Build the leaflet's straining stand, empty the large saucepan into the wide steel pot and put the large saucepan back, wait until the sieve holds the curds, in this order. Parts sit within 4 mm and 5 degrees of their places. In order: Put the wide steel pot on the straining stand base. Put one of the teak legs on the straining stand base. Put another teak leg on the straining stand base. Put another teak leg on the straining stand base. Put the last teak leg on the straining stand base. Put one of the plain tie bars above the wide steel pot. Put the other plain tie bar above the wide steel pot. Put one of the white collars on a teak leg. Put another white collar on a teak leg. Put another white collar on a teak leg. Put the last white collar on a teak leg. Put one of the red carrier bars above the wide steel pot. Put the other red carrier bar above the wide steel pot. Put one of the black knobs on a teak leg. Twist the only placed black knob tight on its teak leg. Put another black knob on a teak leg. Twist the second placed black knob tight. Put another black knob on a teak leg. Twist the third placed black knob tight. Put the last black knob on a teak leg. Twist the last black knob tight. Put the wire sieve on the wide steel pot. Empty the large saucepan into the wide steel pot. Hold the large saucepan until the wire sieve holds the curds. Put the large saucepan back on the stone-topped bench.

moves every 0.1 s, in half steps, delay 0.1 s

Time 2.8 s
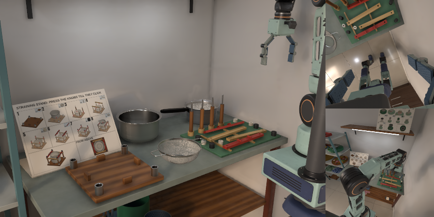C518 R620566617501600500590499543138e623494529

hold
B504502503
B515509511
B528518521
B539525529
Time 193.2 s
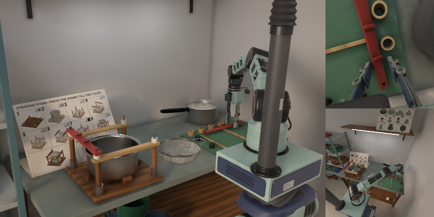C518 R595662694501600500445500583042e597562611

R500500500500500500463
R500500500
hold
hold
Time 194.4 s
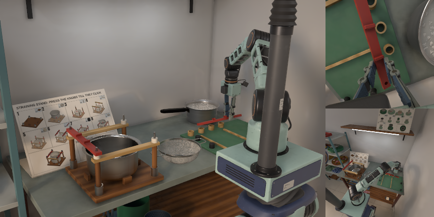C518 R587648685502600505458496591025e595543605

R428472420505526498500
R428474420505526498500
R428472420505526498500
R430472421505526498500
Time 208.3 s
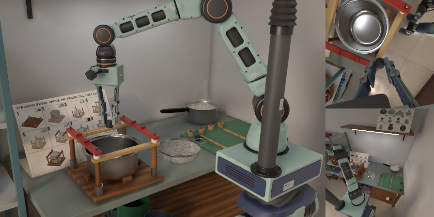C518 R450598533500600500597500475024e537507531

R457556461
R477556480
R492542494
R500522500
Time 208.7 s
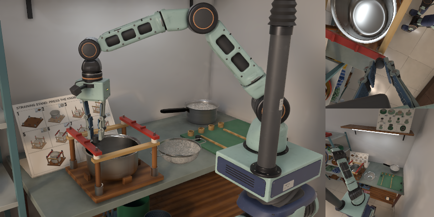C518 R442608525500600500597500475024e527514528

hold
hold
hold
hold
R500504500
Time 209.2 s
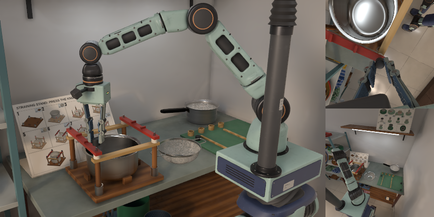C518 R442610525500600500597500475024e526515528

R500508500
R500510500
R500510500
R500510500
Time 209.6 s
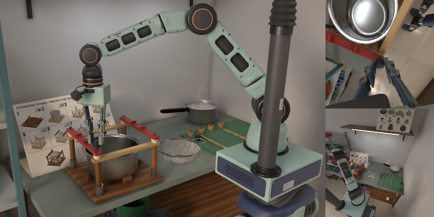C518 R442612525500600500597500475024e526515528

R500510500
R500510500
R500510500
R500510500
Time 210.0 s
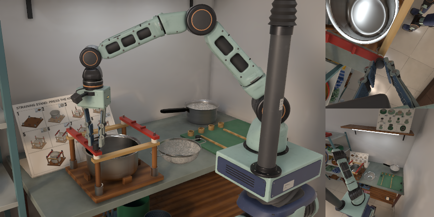C518 R442614525500600500597500475024e525516528

R500508500501500503500
hold
R500502500500500500500
hold
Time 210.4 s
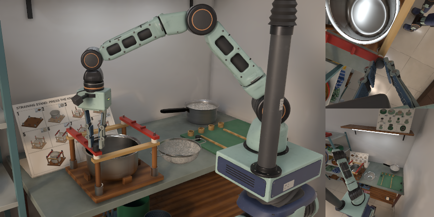C518 R442615525499600500597501475024e525515528

hold
R500502500500500500511
hold
hold
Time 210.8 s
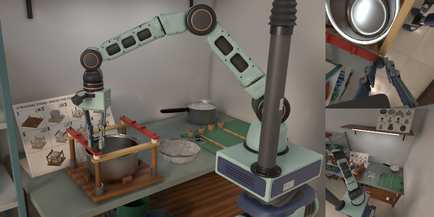C518 R442615525499600500597501475026e525516528

hold
hold
R500494500
R500490500
R500488500
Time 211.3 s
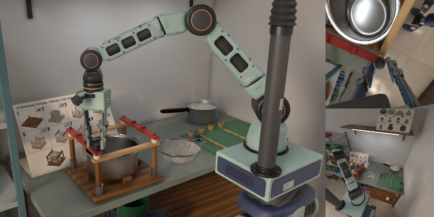C518 R442615525499600500597501475035e525516528

R498490499
R498490499
R500488500
R500488500
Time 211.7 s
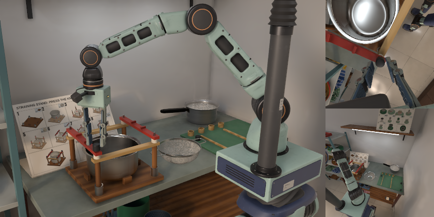C518 R442613525499600500597501475035e526515528

R500490500
hold
R500498500
R500500500500500500464
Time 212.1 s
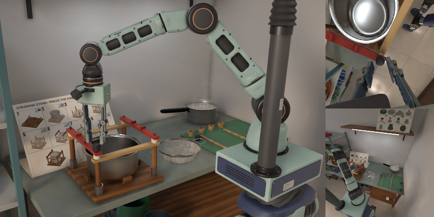C518 R442611525499600500597501475035e526515528

hold
hold
hold
hold
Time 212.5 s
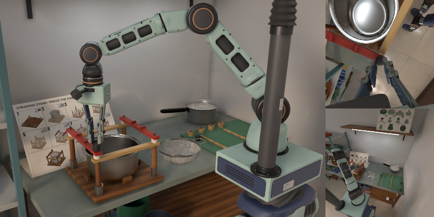C518 R442611525499600500597501475013e526515528

hold
hold
R500504500
R500508500
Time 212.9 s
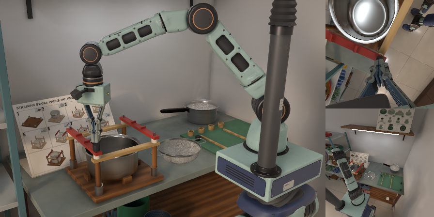C518 R442611525499600500597501475000e526515528

R500512500
R500512500
R500510500
R500510500
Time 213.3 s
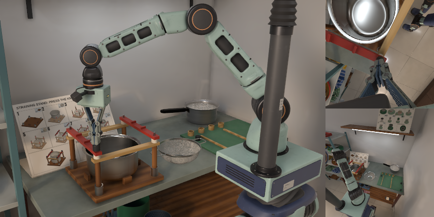C518 R442613525499600500597501475000e526515528

R500516500
R500520500
R500524500
R500528500
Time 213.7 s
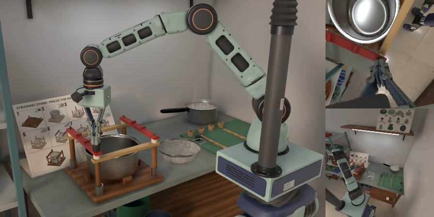C518 R442613525498600500597501475000e526515528

R500532500
R500536500
R500540500
R500544500
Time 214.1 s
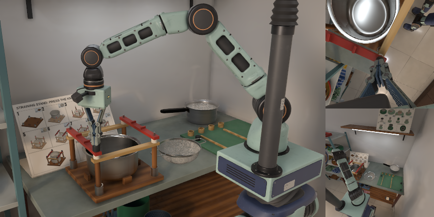C518 R442613525498600500597502475000e525515528

R499548502
R494504499500500500500
hold
R496506500500500500500
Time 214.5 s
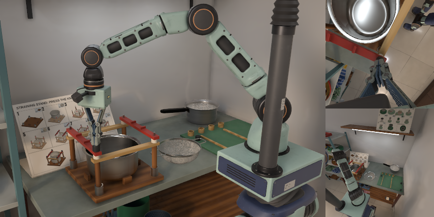C518 R441613525498600500597502475000e526515528

hold
hold
hold
R499490502
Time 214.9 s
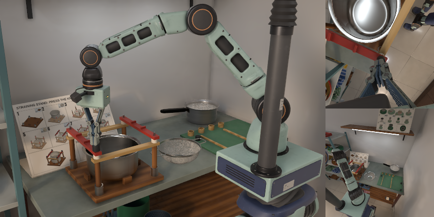C518 R441613525498600500597502475000e526515528

R504472506500500500510
R521458526500500500507
R542460550500500500509
R558478573
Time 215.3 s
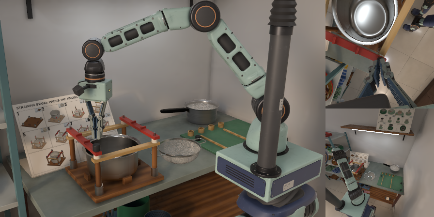C518 R444607529498600500597502475004e528513529

R566498584500500500506
R569510586499500497500
R569514586
R568518585
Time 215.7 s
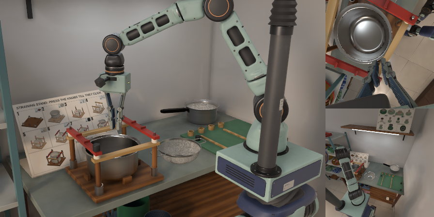C518 R458607546498600499597502475010e540506534

R569518586501500498505
R568516585
R568516585501500498503
R568516583
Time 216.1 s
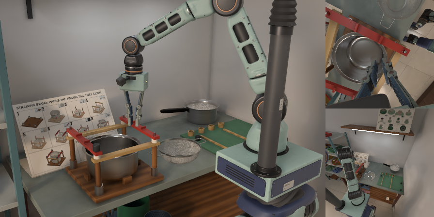C518 R473610565499600500597501475017e548502538

R568516583500500500503
R569518586
R569518586501500498500
R568518587501500498503
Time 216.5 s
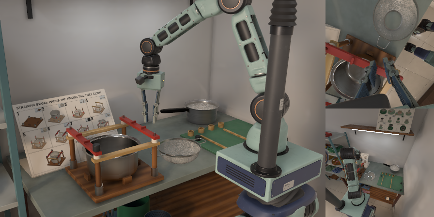C518 R489614582499600499597501475021e554500543

R567516586501500498505
R569516586
R568516583503500499503
R568518585
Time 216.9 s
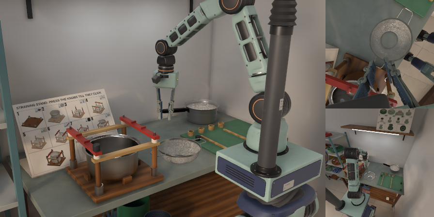C518 R504617601499600499597501475028e557501548

R569518586501500498503
R568516585
R568516585500500500503
R569516586
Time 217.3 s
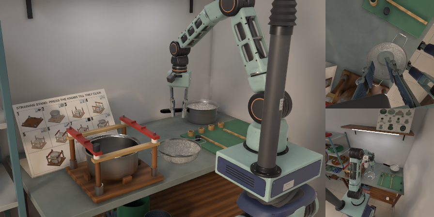C518 R519621619500600499597500475034e559503556

R569518586
R568526583503500499500
R566536579503500499505
R557554570
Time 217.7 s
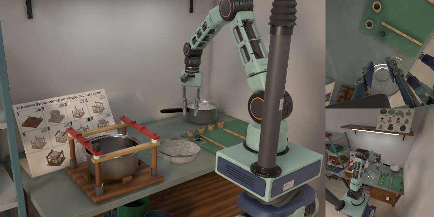C518 R534626637500600499597500476038e561507567

R546572561501500498500
R531584542
R517582524
R509564509
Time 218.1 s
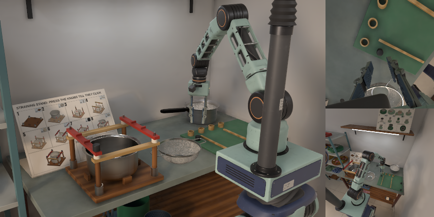C518 R543642648500600499597499476041e561517580

R503542504
R500520500
R498506499
hold
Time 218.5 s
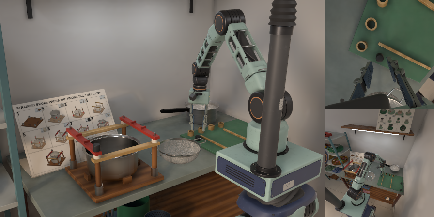C518 R544650649500600499597500476041e560522585

hold
R500502500500504500500
R500508500500510500500
R500516500502518501500
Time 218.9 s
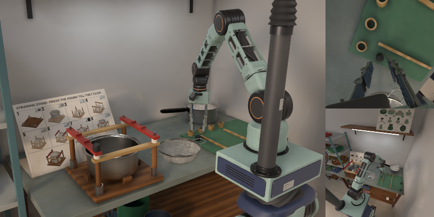C518 R544650649500600500596500473041e560521585

R502522501502522501500
R502530501500518500500
R502538501500512500500
R500534500500506500500
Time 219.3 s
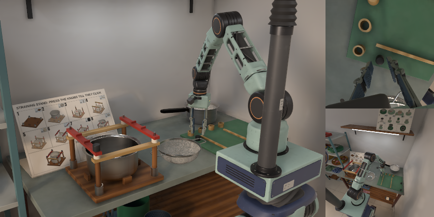C518 R544656649500600500592500461041e558524587

R500526500
R500512500
R500506500
hold
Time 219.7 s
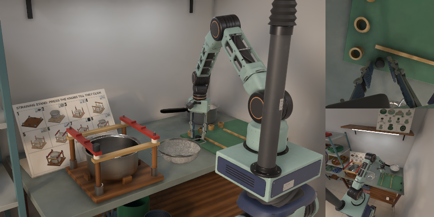C518 R544660649500600500591500459041e557527589

R500500500500500500460
hold
hold
hold
hold
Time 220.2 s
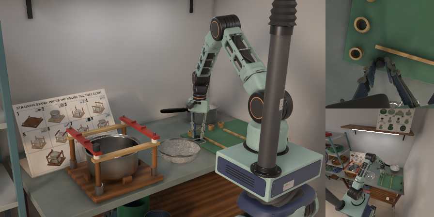C518 R544660649500600500591500459025e557527589

hold
hold
hold
R498484499
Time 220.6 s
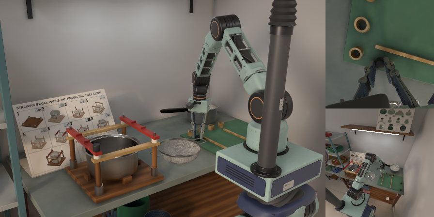C518 R544660649500600500591500459024e557527589

R491464496
R470448485
R446442473
R429444463
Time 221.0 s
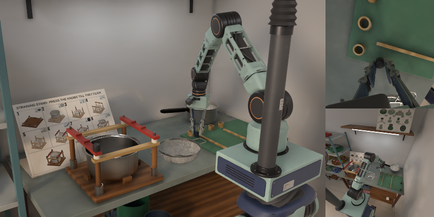C518 R541654648500600500591501459024e556523585

R418446457
R413448455
R410450456
R410450456
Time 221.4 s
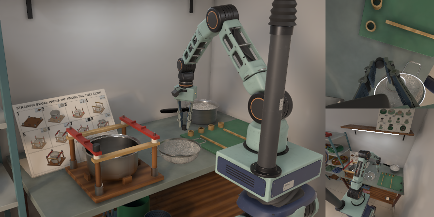C518 R524642639500600500591500459024e550517575

R410450456
R411450454
R411450454
R413452455
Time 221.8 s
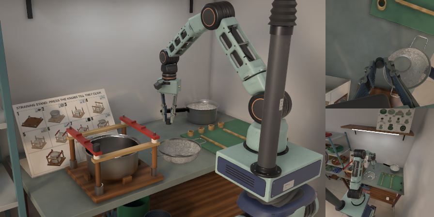C518 R505631630500600500591500459024e545514566

R413452455
R410452456
R410452456
R411452454
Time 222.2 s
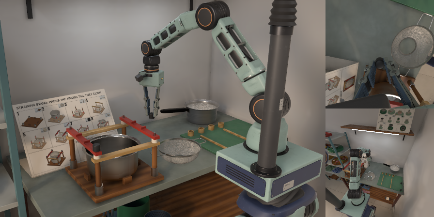C518 R485620620500600500591500459024e539514560

R413454455
R417460457
R425474463
R443490472
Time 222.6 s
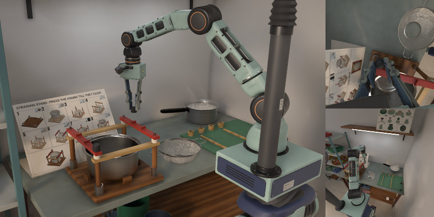C518 R467610611501600500591500459024e532518557

R468506484
R486508493
hold
R500500500
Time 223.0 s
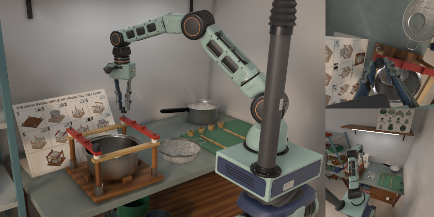C518 R458610607500600500591500459024e527521556

hold
hold
R499504502
R499508502499500502500
R500510500
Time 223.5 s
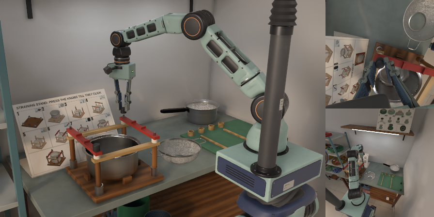C518 R458610607500600500591500459024e527521556

R502510501
R502510501
R500512500
R500510500
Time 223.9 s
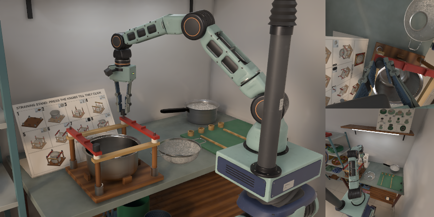C518 R458613607499600500591501459024e527522556

R500510500
R500510500
R500510500
hold
